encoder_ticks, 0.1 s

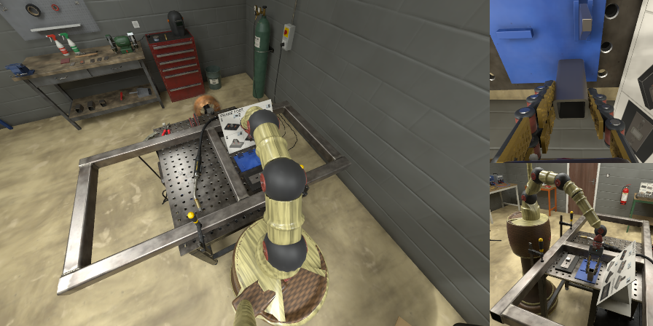R joints 26 36 46 52 -36 45 -81, 625 -420 80, -9 -41 -91, 99 -17 -2, 40. Torso joints 414. Base. Camera 39 145 976, 48 -34 -81, -58 -81 0
2348,2461,2573,2637,1644,2557,1121,40,414,0,0,2048

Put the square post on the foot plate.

2348,2428,2569,2659,1653,2570,1108,28,414,0,0,2048
